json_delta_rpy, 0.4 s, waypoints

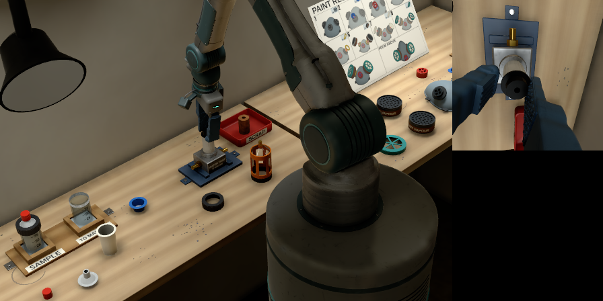R 596 -94 130, 18 -4 -98, 95 -24 18, 34. Base. Camera -734 884 1279, 63 -49 -60, -65 -76 -6

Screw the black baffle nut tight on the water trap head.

{"arm": {"position": {"x": 0.8, "y": 7.5, "z": 1.2}, "rotation": {"roll": -0.3, "pitch": -0.1, "yaw": 40.5}}}
